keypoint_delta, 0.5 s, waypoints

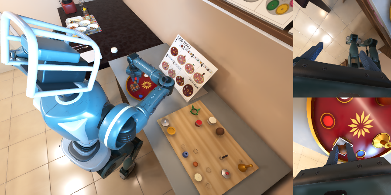R -93 782 692, 0 100 0, 95 0 -32, 24. L -464 610 668, 0 100 0, 85 0 -53, 110. Base. Camera 848, -1 82 57, 100 1 0

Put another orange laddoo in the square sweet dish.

R498509505503499501494500504 L500500500500500499500500499 B500500500
